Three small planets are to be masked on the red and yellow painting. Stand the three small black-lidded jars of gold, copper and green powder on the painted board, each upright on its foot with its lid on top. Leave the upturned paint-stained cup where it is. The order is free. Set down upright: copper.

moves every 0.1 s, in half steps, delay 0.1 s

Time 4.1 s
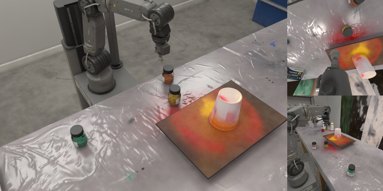C544 R513658462500600500585500552040e444619515

hold
R490502493
R471506482
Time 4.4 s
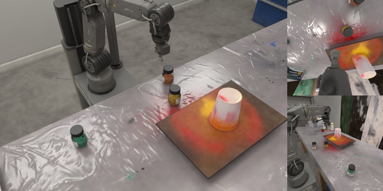C544 R512658462500600500585500553040e444619515

R452512471
R437514464
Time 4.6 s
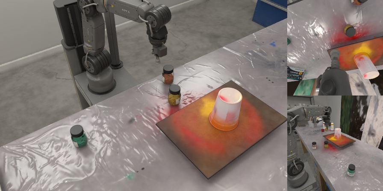C544 R508659460500600500585500552040e443619515

R427518457
R419520451
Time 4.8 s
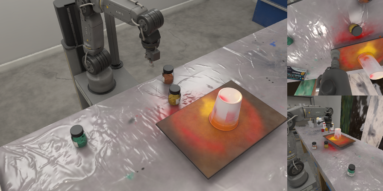C544 R501661455500600500585500552040e440619517

R414520447
R414520449
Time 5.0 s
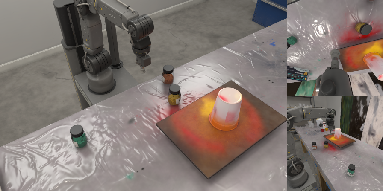C544 R492663450500600501585500552040e438618518

R415520450
R415520450
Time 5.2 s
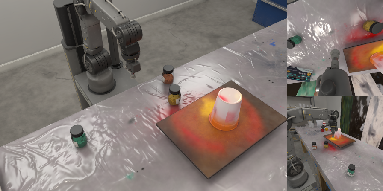C544 R482665444500600501585499552040e436618518

R414520449
R414520449
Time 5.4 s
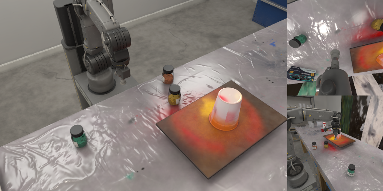C544 R473667438500600501585499553040e435618518

R415520450
R416520448
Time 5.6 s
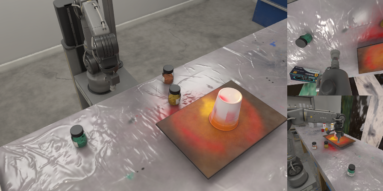C544 R463669433500600501585499553040e435618516

R416520448
R415520450
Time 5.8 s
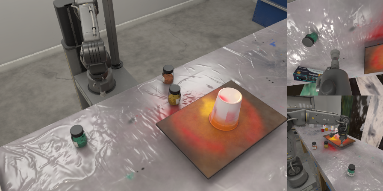C544 R454672427501600501585499552040e436619513

R415520450
R415522450
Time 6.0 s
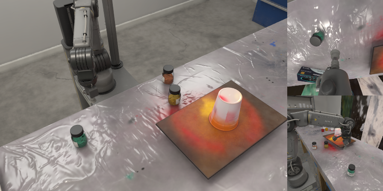C544 R445674422500600501585499552040e437619509

R424526454
R438530462
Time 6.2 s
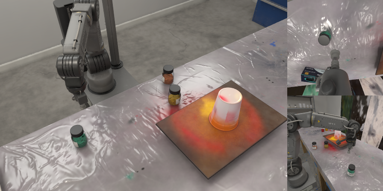C544 R435677416500600501585499552040e438620504

R455534473
R472536485
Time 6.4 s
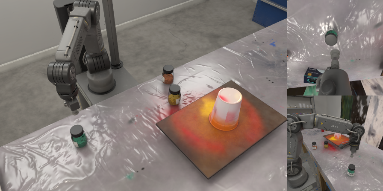C544 R429680412500600501585499553040e438622499

R487526494
R496510498
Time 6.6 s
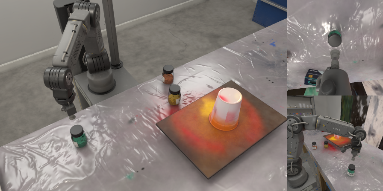C544 R427684411500600501585499552040e439622497

R500502500
hold
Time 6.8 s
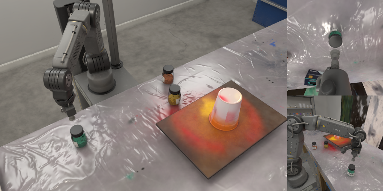C544 R427685411500600500585500552040e439623496

hold
R501508498
R503522499
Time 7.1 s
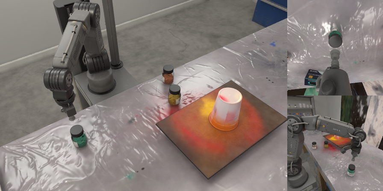C544 R427685411500600500585500552040e439623496

R504540497
R504554497500500500460
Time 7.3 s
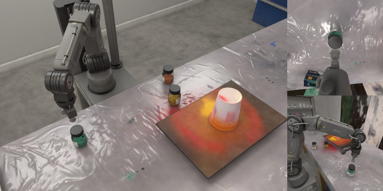C544 R427688411500600500585500552040e439623496

R503556499
R502544501
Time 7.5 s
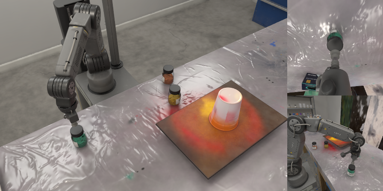C544 R427694410500600501585500552040e439623494

R500532500
R501522498
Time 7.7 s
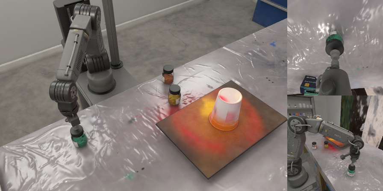C544 R427699410500600500585500552000e440624493

R500514500
R500510500
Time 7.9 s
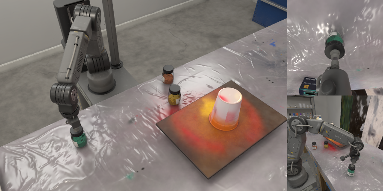C544 R428701410500600500585500552000e440624492

R500506500
hold
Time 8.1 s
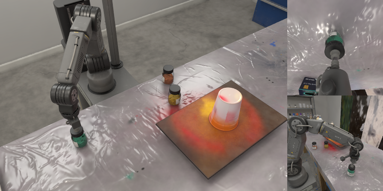C544 R428701410500600500585500552000e440624492

R500500500
R500490500
R500474500
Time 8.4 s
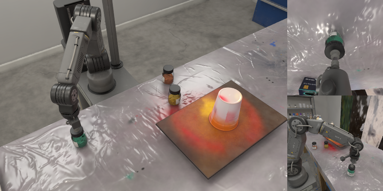C544 R428701410500600500585500552000e440624492

R499460502
R500444500
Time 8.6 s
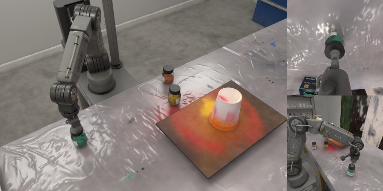C544 R428699410500600500585500552000e440624493

R500428500
R500432500
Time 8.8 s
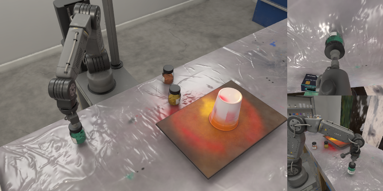C544 R428693410500600500585500552000e439623494

R500450500
R500472500
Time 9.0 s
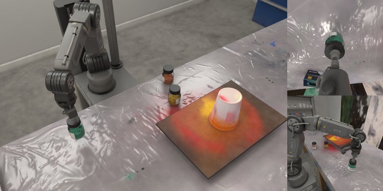C544 R428685410500600500585500552000e439623496

R500488500
hold
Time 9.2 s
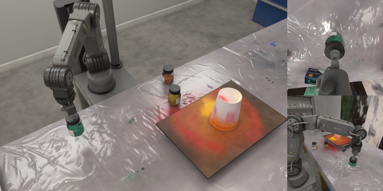C544 R428682410500600500585500552000e439623496

hold
B500501500
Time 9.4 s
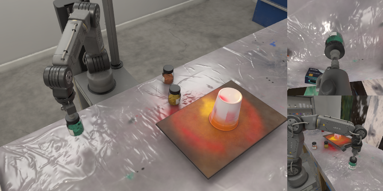C544 R428681410500600500585500552000e439623496

B500509500
B500524500
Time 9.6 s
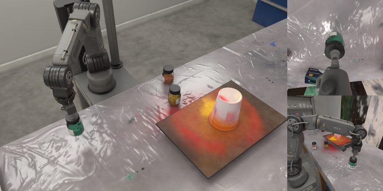C544 R428681410500600500585500552000e439623496

B499539500
B499550500
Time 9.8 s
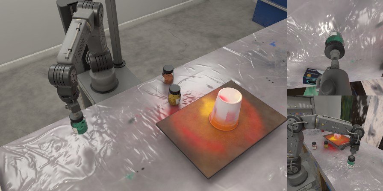C544 R433681414500600500585499552000e442623499

B500555500
B499555500
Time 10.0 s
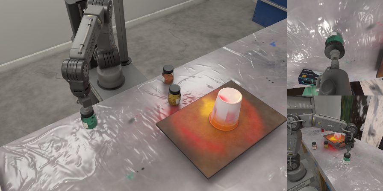C544 R443681420500600500585500552000e451623504

B499551500
B500542500
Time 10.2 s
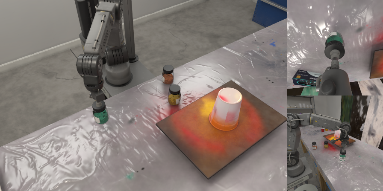C544 R453681427500600500585500552000e462623511

B500528500
B500512500
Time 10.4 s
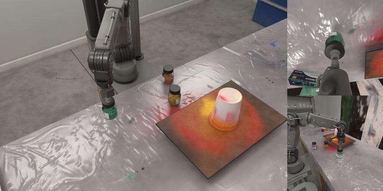C544 R461681431500600500585500552000e470623516

hold
hold
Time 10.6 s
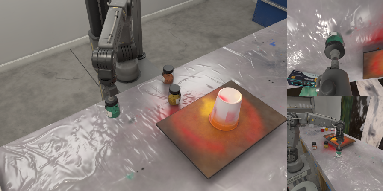C544 R462681432500600500585500552000e473623518

hold
hold
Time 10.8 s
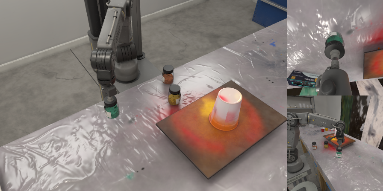C544 R462681432500600500585500552000e473623518

hold
R520496496
R542490491
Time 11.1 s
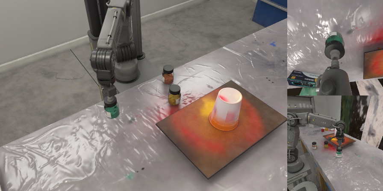C544 R462681432500600500585500552000e473623518

R567488485
R584486480
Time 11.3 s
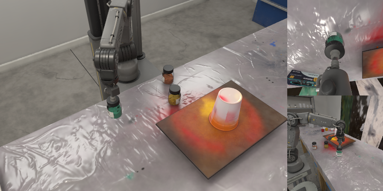C544 R466680431500600500585500552000e474623517

R592490477
R595496476
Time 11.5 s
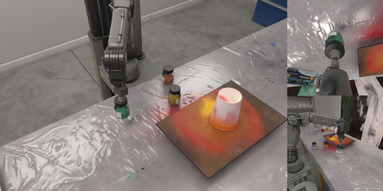C544 R475679429500600500585500552000e476624516

R594498478
R596498479
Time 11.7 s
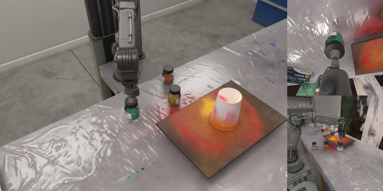C544 R486678426500600501585500552000e479625513

R594500478
R595500476
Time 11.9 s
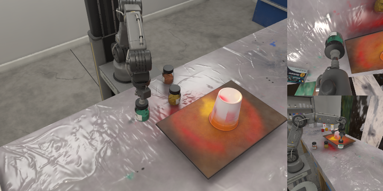C544 R496678424500600500585500552000e483627510

R594500478
R594500478
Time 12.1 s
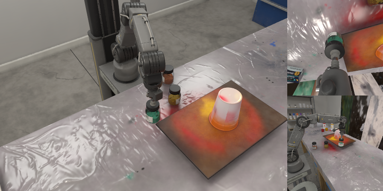C544 R507678421500600501585500552000e487630506

R596500479
R592502477
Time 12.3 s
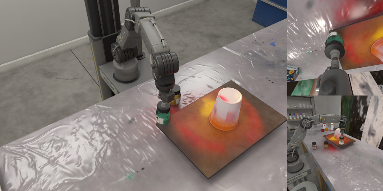C544 R517678419500600501585500552000e492634502

R585504478
R575510482
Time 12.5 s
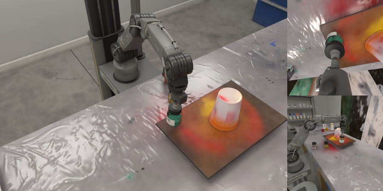C544 R528678416500600501585500552000e497639497

R549522490
R525530494
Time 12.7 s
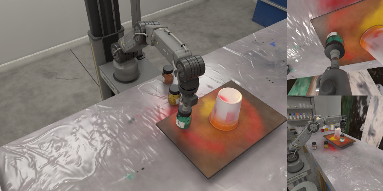C544 R536679414500600501585500552000e501646492

R508526497
R502522501
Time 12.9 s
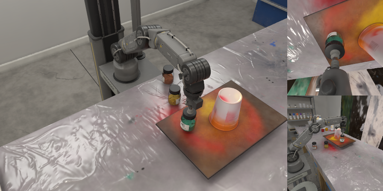C544 R539683413500600500585500552000e502648491

R499516502
R500510500500500500530
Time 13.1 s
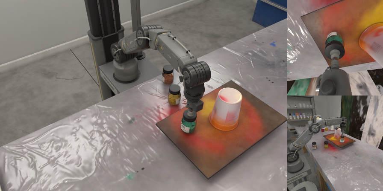C544 R539685413500600500585500552000e503647492

hold
R498506499
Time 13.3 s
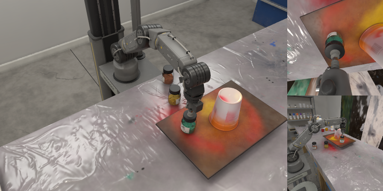C544 R539686414500600500585500552000e503647492

hold
hold
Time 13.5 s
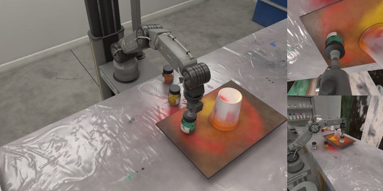C544 R539687413500600500585500552040e503647492

hold
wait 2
R500486500
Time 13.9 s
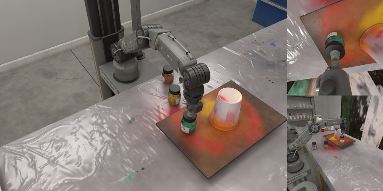C544 R539687413500600500585500552040e502647492

R500468504
R496462522
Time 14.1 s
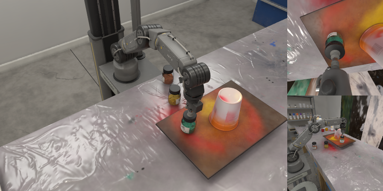C544 R539685413500600500585500552040e502647492

R493464543
R489476572
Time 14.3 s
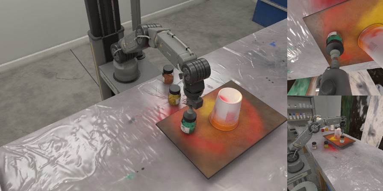C544 R539681415500600500585500552040e502645493

R484492596
R480500610
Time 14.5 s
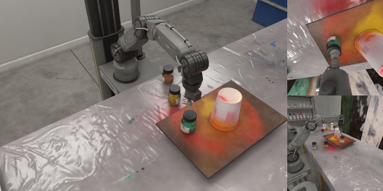C544 R538679423500600500585500552040e500638501

R480506610
R481514608
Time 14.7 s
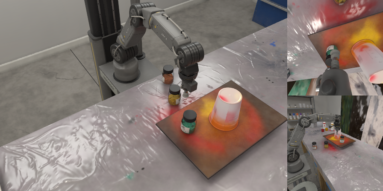C544 R536678435500600500585500552040e495630512

R481518606
R484520592
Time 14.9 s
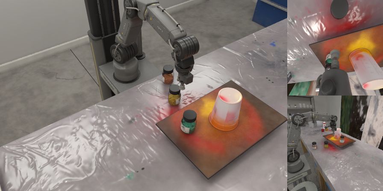C544 R533680447500600500585500552040e489624522

R487520576
R490518559
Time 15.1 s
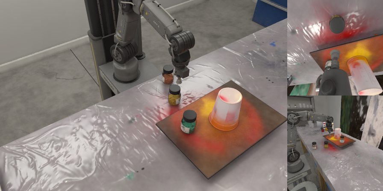C544 R532682457500600500585500552040e483621529

R491512547
R495506524
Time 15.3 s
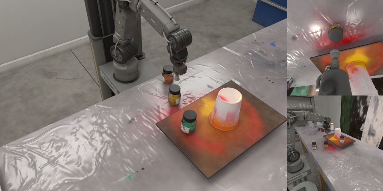C544 R530684464500600500585500552040e479620533

R498502508
hold
